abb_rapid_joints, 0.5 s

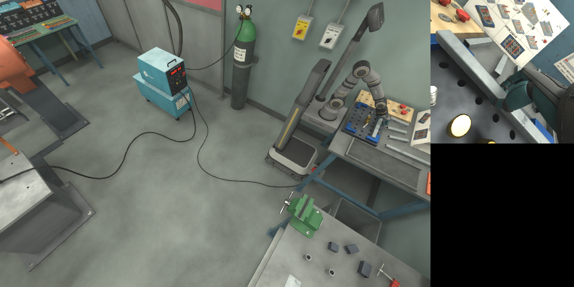R joints -5 -6 10 142 5 7 6, 402 111 233, -1 10 -99, 99 12 0, 19, tips 14 25 104, 16 56 105, 3 56 105. Torso joints 493. Base. Camera -6 -1397 1325, -36 43 -83, 78 62 -2
MoveAbsJ [-5.3,-5.9,9.7,141.5,4.9,6.6,6.0], vmax, fine, tool0;
g_MoveTo 18.7;
Set_thumb [14.3,24.6,104.5];
Set_index [15.7,56.2,105.3];
Set_middle [2.6,55.6,105.1];
Set_torso [492.8];
Set_base [0.0,0.0,0.0];

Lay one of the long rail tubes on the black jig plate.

MoveAbsJ [-6.7,-5.8,7.4,141.7,6.8,6.6,3.3], vmax, fine, tool0;
g_MoveTo 3.8;
Set_thumb [13.8,54.8,90.4];
Set_index [16.5,34.9,97.2];
Set_middle [3.4,45.6,101.1];
Set_base [0.1,-0.2,0.0];
